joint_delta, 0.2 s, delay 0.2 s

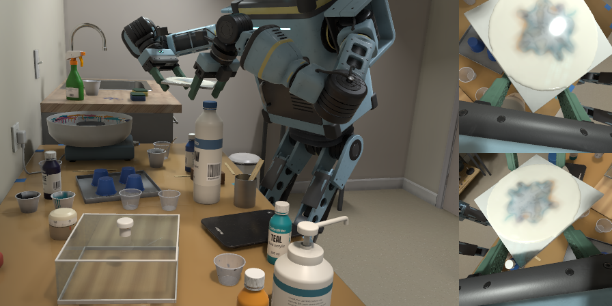R joints 93 41 -66 104 -69 73 -52, 454 -73 980, -22 68 -70, 95 31 1, 84. L joints 80 32 -50 118 -101 88 -15, 436 48 969, 3 -54 -84, -100 -5 0, 70. Torso joints 423. Base. Camera 1127 1037 1117, -60 -76 -25, -79 61 5

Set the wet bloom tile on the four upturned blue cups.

R499497499499499500497499 L500500501500499499504499 B508507489
